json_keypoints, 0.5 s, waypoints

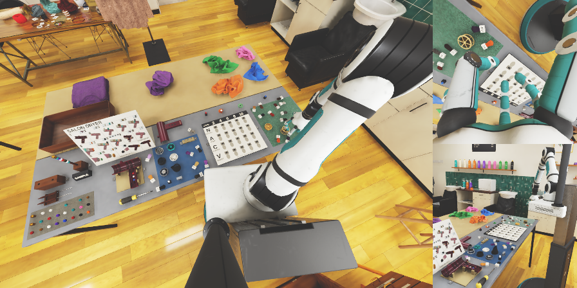R 387 -308 1069, 0 0 -100, 0 100 0, 42, tips 0 -30 146, 112 -36 129, 17 23 147, -17 23 147, -112 -36 129. Base. Camera 3 179 1799, 43 -4 -90, -10 -100 0
{"arm": {"points": [387.2, -308.5, 1189.4, 386.9, -339.6, 1069.4, 386.9, -277.2, 1069.4], "thumb": [0.0, -30.4, 146.1], "index": [111.6, -36.5, 129.4], "middle": [16.9, 23.1, 146.7], "ring": [-16.9, 23.1, 146.7], "little": [-111.6, -36.5, 129.4]}, "base": [0.0, 0.0, 0.000]}

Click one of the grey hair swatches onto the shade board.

{"arm": {"points": [479.0, -344.1, 1020.5, 475.3, -375.2, 900.5, 483.0, -313.0, 900.5], "index": [111.9, -36.6, 129.1], "middle": [17.4, 23.6, 147.2], "ring": [-17.4, 23.6, 147.2], "little": [-111.9, -36.6, 129.1]}}
